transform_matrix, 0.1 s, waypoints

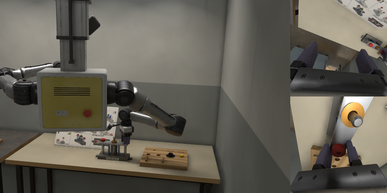R 339 -264 119, 0 0 -100, 97 22 0, 37. L 489 150 384, 0 0 -100, 0 -100 0, 94. Base. Camera -1367 -161 760, 97 -12 -20, -12 -99 3
right matrix: -0.225 0.974 0.001 0.339 0.974 0.225 0.005 -0.264 0.004 0.002 -1.000 0.119; gripper: 0.037
left matrix: 1.000 0.000 0.000 0.489 0.000 -1.000 0.000 0.150 0.000 0.000 -1.000 0.384; gripper: 0.094
base: 0.000 0.000 0.000

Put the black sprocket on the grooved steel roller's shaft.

right matrix: -0.224 0.975 0.001 0.339 0.975 0.224 0.006 -0.265 0.005 0.002 -1.000 0.133
left matrix: 1.000 0.000 0.000 0.489 0.000 -1.000 0.000 0.149 0.000 0.000 -1.000 0.384
